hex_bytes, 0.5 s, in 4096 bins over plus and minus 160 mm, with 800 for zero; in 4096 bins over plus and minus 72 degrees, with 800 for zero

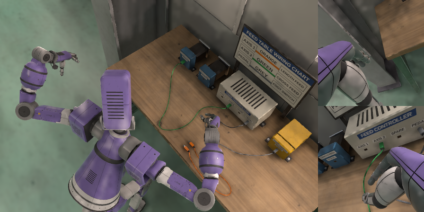R 242 1439 774, -49 54 68, 87 26 42, 8, tips 15 30 124, 15 64 126, 6 43 74, -10 40 66. L -512 1343 1034, 0 100 0, -61 0 -79, 96, tips 15 12 123, 21 -106 124, 4 -106 125, -13 -107 122. Base. Camera 1565, 0 86 50, 100 1 0

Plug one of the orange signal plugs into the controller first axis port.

3BA7583E58046DA64BE9D800800800800800800800800800800800800800800800800800800000800800800800800800800800800800800800800800800
